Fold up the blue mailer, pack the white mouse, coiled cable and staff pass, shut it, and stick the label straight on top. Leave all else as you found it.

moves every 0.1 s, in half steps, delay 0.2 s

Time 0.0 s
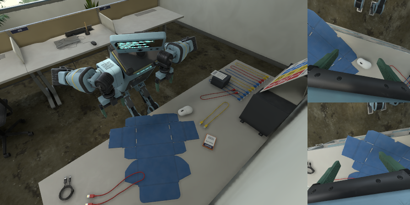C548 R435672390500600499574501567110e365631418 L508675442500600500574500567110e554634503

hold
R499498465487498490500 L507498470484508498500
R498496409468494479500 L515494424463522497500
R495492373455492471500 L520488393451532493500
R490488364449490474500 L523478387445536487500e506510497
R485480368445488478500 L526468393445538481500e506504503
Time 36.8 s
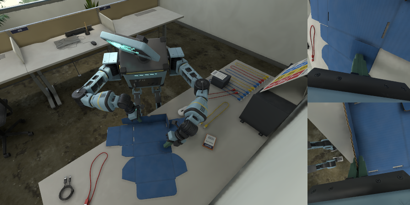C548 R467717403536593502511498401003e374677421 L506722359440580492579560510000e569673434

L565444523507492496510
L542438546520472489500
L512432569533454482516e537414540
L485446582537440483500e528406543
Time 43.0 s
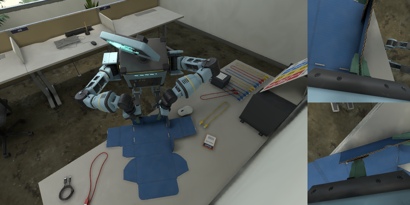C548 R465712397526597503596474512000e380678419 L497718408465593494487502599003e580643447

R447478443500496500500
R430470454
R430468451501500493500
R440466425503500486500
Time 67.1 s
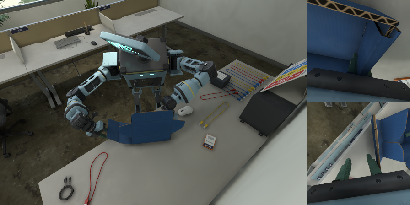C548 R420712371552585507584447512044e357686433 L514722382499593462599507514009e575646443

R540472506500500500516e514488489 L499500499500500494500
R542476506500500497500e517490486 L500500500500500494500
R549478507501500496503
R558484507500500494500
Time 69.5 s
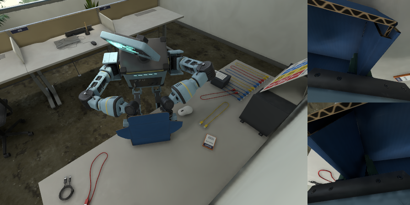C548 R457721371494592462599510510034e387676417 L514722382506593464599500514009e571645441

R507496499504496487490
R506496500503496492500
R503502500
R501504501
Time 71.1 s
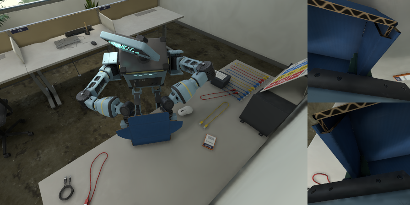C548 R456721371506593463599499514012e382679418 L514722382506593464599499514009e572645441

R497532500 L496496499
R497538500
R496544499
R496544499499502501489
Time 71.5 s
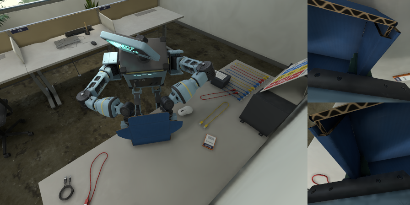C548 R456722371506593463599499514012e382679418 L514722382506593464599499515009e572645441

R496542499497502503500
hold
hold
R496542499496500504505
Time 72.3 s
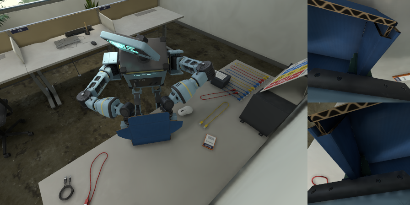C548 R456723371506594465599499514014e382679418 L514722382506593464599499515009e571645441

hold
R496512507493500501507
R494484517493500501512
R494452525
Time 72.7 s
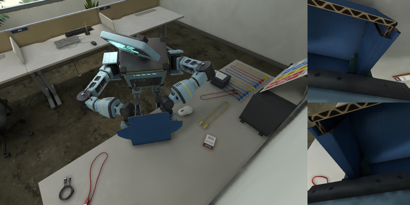C548 R456723372505594466599499514014e382679418 L514722382506593464599499515009e571645441

R494424531493502499505 L501496499
R487410535 L513498487500494500500
R473412532501502501515 L524498470500490500500
R438436525507508501500 L530500459500488500500
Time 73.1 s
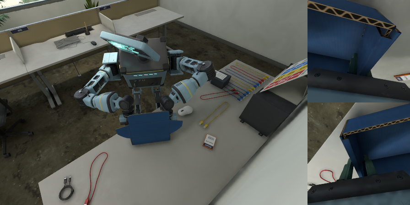C548 R455711378505593464599500513031e380675419 L514721381505593462599501514009e572645442

R399462518513514501515 L533500454500488500500
R375476513518516502500 L534500452500488500500
R381480511518514502500 L534500452499488501500
R428488507511508500500 L533502456499488501500
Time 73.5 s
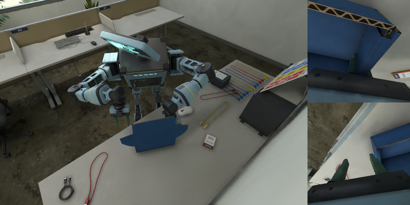C548 R439699383502595469600500507060e371669423 L520721372509593464597500523009e572647441

R475496503 L529504463500490500500
L519502479500494500500
hold
hold
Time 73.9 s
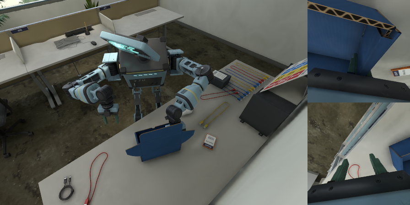C548 R426697384501597476600499502060e360668430 L527722364511593464595500530009e570650439

hold
R462504481503506500506 L494470511500500500516e501476510
R424508463506512500511 L491438525500500500521
R404510457506516500500 L488410534499498501500
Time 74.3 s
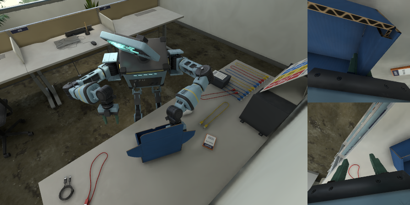C548 R425697384501597476600500502061e360668430 L527721364512593464595500531009e570650439

R407508457504516499506e467502527 L495410544501492501500
R408508456504514499500e476500521 L526434561504472507500
R407508457506514500505e481500518 L557466581508450511500e561488544
R410506457504516501500 L574482592510436513500e577512547
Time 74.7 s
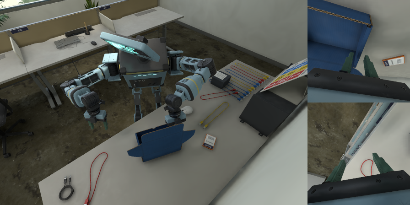C548 R405699375499598480599499490077e354669435 L526704372512593465594501535030e573641444

R410512457504516501506 L576496602511430514520e579526551
R408510456504514499500 L560496612511426514500e572530553
R407508457504514499505 L540496620510424513538
R407506457504516499500 L523498629511424514500
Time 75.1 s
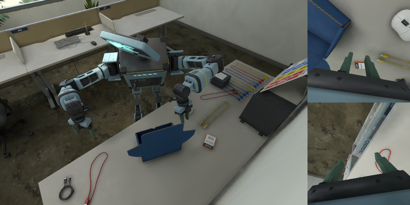C548 R386701366497599484598500479088e351670438 L541699392516596478567506574041e587641454

R410506457504514501506 L513496633510426516531e552524555
R411506456504514501500 L509496632511428514500e549522558
R420506458503514500500 L508498622511432514500e542524557
R446506474 L504500581508454509500
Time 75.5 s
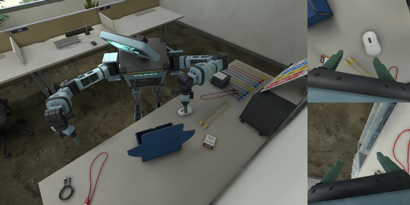C548 R365702357497599489595500469099e353669436 L546698420514599493519504598093e600646466

R479502490 L501502533
hold
hold
R503498500501502501500
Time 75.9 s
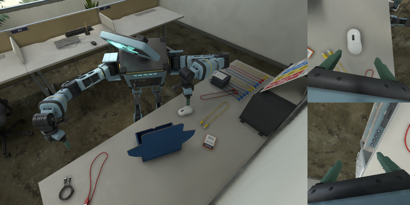C548 R356703352496599490593500464099e357668432 L547698434510599500492501600094e606649475

hold
R501500499500500500500 B501499502
B504494507
B510487515
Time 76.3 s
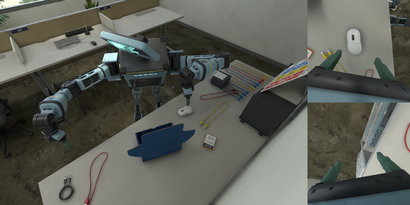C548 R356703352496599491593500463099e358667432 L547698433510599501492500600094e606649475

B515480523
B520474530
B523470534
B525468538
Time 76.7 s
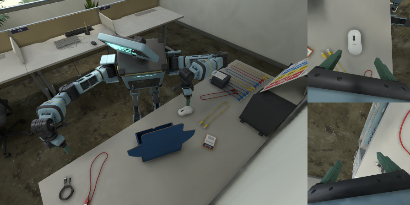C548 R359703344496599490595500467099e357668423 L546698433510599501488500599094e603649476

B526467539
B525468538
B523470535
B519475530
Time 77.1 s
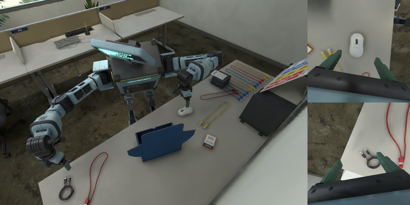C548 R368703317498599490598500479099e357668399 L543698429510599502476500597094e596649479

B515480524
B511486516
B506493508
hold
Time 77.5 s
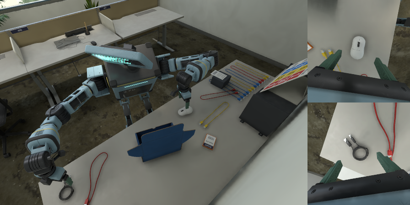C548 R377703300499599490599500488099e358668379 L541698426510599503468500595094e589649481

hold
hold
hold
hold
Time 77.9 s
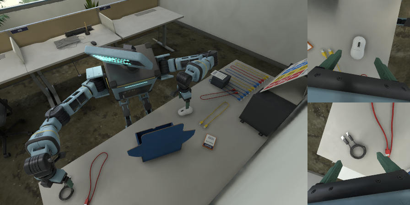C548 R378703299499599490599500489099e359668376 L541698426510599503467500594094e588649480

hold
hold
R500526492 L508526503
R500554483 L516550504
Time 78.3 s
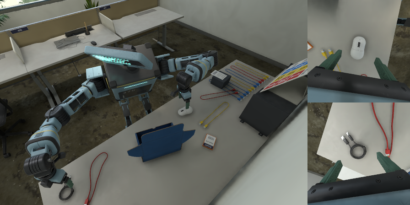C548 R378703299499599490599500488099e359668376 L541698426510599503467500594094e588649481

R499568479 L520564506
R500560480 L517560506
R499538490 L510538504
hold
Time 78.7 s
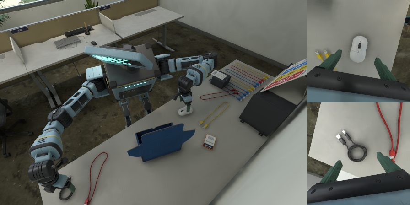C548 R377714295499599490599500488099e361671375 L544708427510599504467500594094e590654482

hold
R500500500
R501502499500500500497 L501504501500498500497
R497514497500502500500 L506520503500496500500
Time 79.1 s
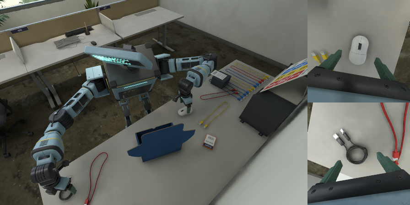C548 R377717294499599490599500488099e362673375 L545712427510599503467500594094e591656483

R494528497500506500497 L511538506500494500500e504512510
R493532499500508500500 L514546506500494500497
R496528499500506500497 L514546506500496500500
R497522500 L508538506500498500497
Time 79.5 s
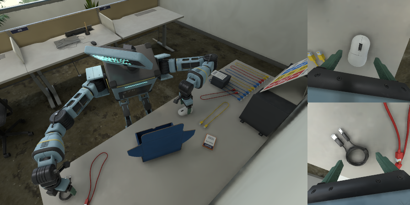C548 R377721294498599490599500486093e362674375 L547717428510599504464500593088e591658484

R500516500500500500497 L503526503
R500510500 L500514500500500500497
R500504500500500500496
L500500500500500500496
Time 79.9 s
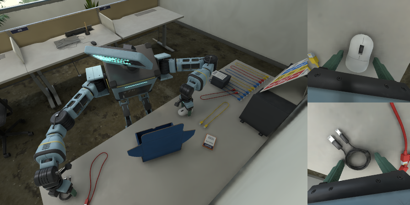C548 R376725294498599490599500484087e362676375 L548724429510599504463500593082e592661486

R500500500500500500497
L500500500500500500497
R500500500500500500497
L500500500500500500497
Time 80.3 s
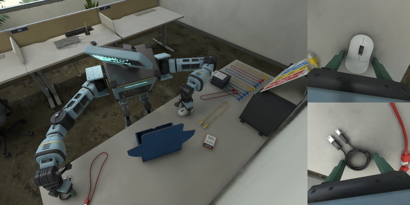C548 R376726294498599490599500484080e362677375 L548724429510599504463500593075e592662486

R500500500500500500497
L500500500500500500497
R500500500500500500497
L500500500500500500497
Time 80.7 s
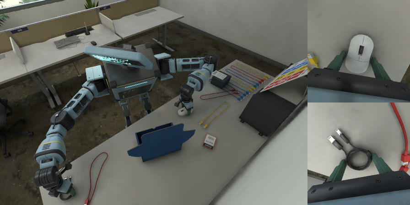C548 R376726294498599490599500484074e362677375 L548724429510599504463500593069e592662486

R500500500500500500497
L500500500500500500497
hold
R500500500500500500497 L500500500500500500497
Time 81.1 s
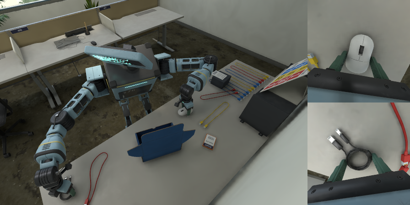C548 R376726294498599490599500484072e362677375 L548724429510599504463500593063e592662486

hold
L500500500500500500497
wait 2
R500478500 L499476499500500500497
R500454500 L499452499
R500432500 L500430500
R501418501 L499420499e494464506
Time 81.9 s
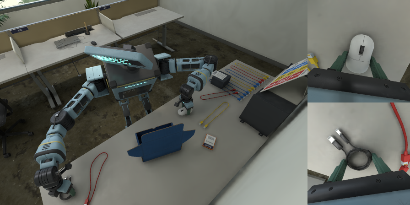C548 R376725294498599490599500484072e362676375 L548724429509599504463500593062e592661486

R511414509 L492414486500510500500
R522420520 L482418470500522500500
R541444541 L464434443500544500500
R560470561 L448450419500564500500
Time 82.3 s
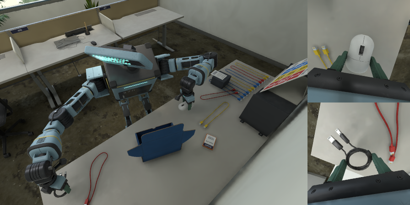C548 R377708295498599490599500484072e364669374 L547706427510599503465500594062e590654485

R574486573500498500500 L437458405501576499500e457460402
R583488581 L434460399500580500500e450466404
R589486587501498499500 L433472398500580500500e444478403
R590486588501496499500e494496503 L433492398499582499500e444496406
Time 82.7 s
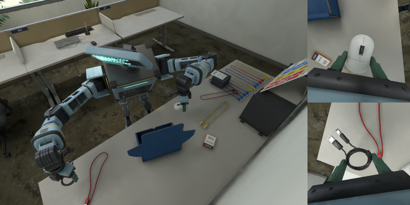C548 R389699306498599489599500485072e356668377 L537694412510599500507500600062e584646469

R590486585e503482500 L431514396497582500500e443508411
R589486584e511474497 L431532396499582501500e469510452
R590486585503498500500e520470494 L433540395500582500500e437530416
R590486588e528468492 L433542395500582497500
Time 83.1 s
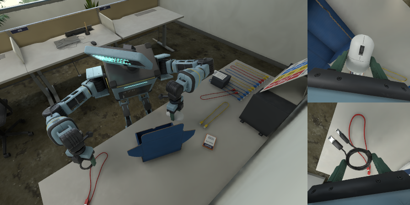C548 R408696324498599489599500487072e354666378 L522692390508599494563500578062e571644449

R590486585500498500500e534462492 L450534426499558499500
R589486584500498500500e542466489 L479514467497526500500
R565488563501498499500
R530494530
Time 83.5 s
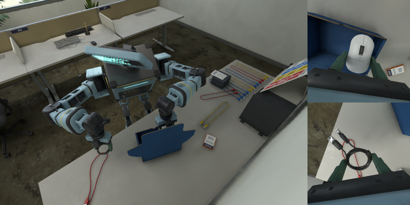C548 R427693342498599489599500488072e360659377 L509700370504600491594499534062e558650433

hold
hold
L506540492
L509578486
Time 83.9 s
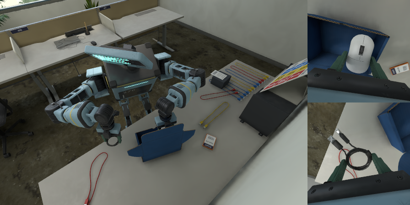C548 R435691350499599489599500489072e364657376 L508700369503599490595500532062e558650433

L506594489
L500584494
L500564500
R500500500 L501546501500500500511
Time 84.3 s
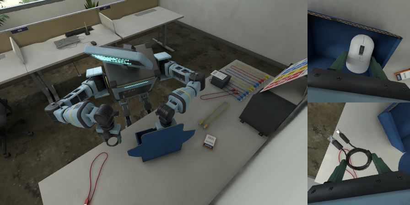C548 R435691350499599490599500489072e364657376 L509713367503599490595500532062e558657431

L500524500
hold
hold
hold
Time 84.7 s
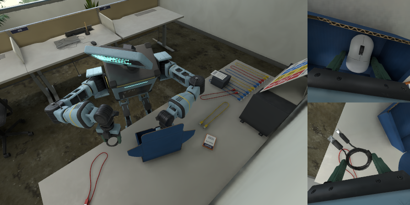C548 R435691350499599490599500489072e364657376 L509723367503599490595500532073e559663430

hold
L500464500
L500426503
L497398511e497444511
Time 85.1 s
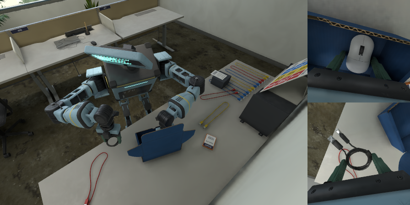C548 R435691350499599490599500489072e364657376 L509723367503600491595500532073e559663430

L494392520500494500500
L494382523500474500500
R507500501500498500500 L497378525500454500500
R551510509500488500500 L497374525500444500500
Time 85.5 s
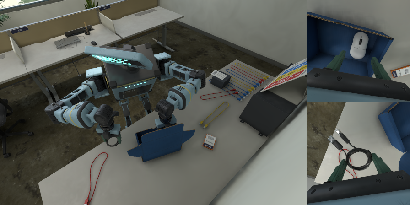C548 R435691350499599490599500489072e364657376 L509701370504599490593500536073e558653432

R597518519500478500500 L498374527501442501500e473428518
R623522525500472500500 L505380525501442501500e470428521
R626522525500470500500 L514388526500440500500
R623524525500470500500e608496492 L538416521500440500500
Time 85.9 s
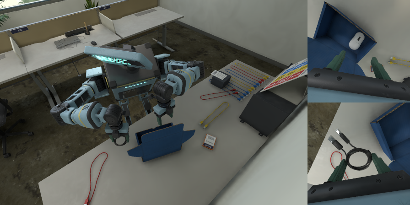C548 R449694353500599490600500500072e373657373 L508674376507599493571500570073e554638436

R621524523500472500500 L568448517500440500500
R623522522499472499500 L603480513500440500500
R616528518499474499500 L624500512500440500500
R584548491499484499500 L631510511500440500500
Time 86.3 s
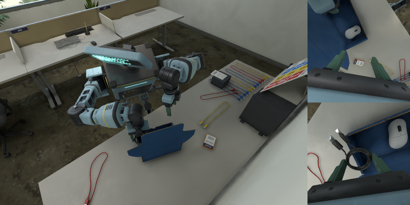C548 R475699358502600490598500521072e396657371 L519658380510599496534500594073e553629442

R545570466500492500500 L626514508500440500503e541512533
R517584466 L610530498501442499500e531516520
R503586483 L595550485501442499505e523526503
R499574496 L578578471500440500500e516536487
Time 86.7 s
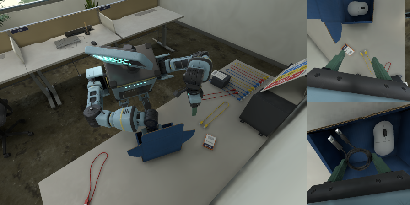C548 R491711355503600490595501532072e414662373 L546661382510600501490500599076e563631449

R499556499499500499506 L562598461500440500505
R499528499 L554606455499442499500
R499508499 L551606452499442499505
L551606452499442499500
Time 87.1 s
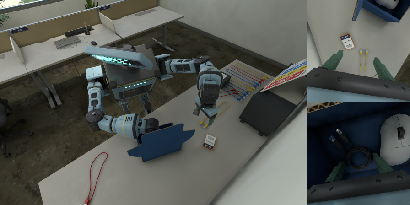C548 R491725354503599490595500532078e414670372 L562678375508599506448499585087e567639447

L548608455500444500503
L540602469500456500500
L531592486499470499500
L521586502499486499500
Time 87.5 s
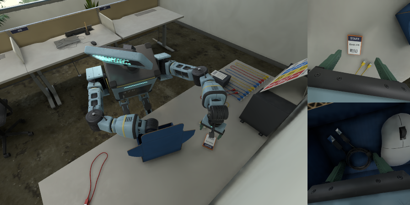C548 R491725354504599490595500532078e413671372 L572701365505599509417499556095e564651438

L514578514
L506548511
hold
L497500500500500500500
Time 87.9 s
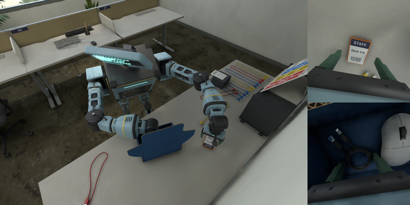C548 R491725354504599490595500532078e413671372 L577719366505599510412500548095e567661437

hold
hold
R499466501
R496432507
